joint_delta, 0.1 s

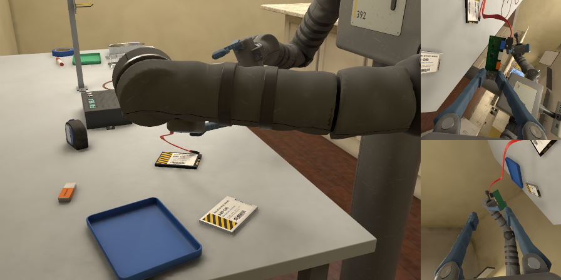R joints -9 45 -22 140 -138 19 -77, 421 -73 211, 64 77 -1, -35 28 -89, 66. L joints 64 34 -61 65 -98 133 -45, 500 137 193, -59 -70 -41, -16 -40 90, 24. Camera 705 817 439, -24 -89 -40, -96 26 0

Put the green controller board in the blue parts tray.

R500501500499501498500500 L554507459491445488408476
